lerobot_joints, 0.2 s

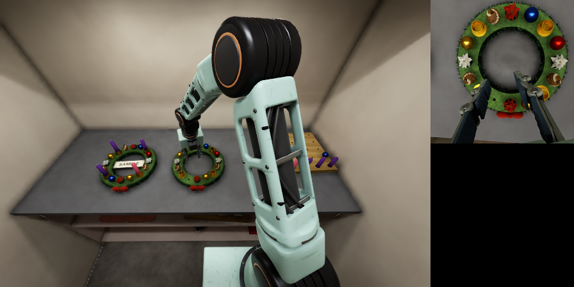R joints -20 32 10 107 -14 31 23, 495 240 135, 17 5 -98, 29 -96 0, 46. Torso joints 389. Base. Camera 1 134 727, 70 0 -72, -1 -100 0
{"j1.pos": -20.3, "j2.pos": 32.0, "j3.pos": 10.1, "j4.pos": 107.4, "j5.pos": -14.2, "j6.pos": 31.4, "j7.pos": 23.0, "grip.pos": 33, "t1.pos": 389.1, "forward.pos": 0.0, "left.pos": 0.0, "turn_left.pos": 0.0}

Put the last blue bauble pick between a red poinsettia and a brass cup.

{"j1.pos": -16.0, "j2.pos": 30.0, "j3.pos": 8.3, "j4.pos": 110.3, "j5.pos": -12.3, "j6.pos": 30.6, "j7.pos": 23.3, "grip.pos": 33, "t1.pos": 389.1, "forward.pos": 0.0, "left.pos": -0.1, "turn_left.pos": 0.0}
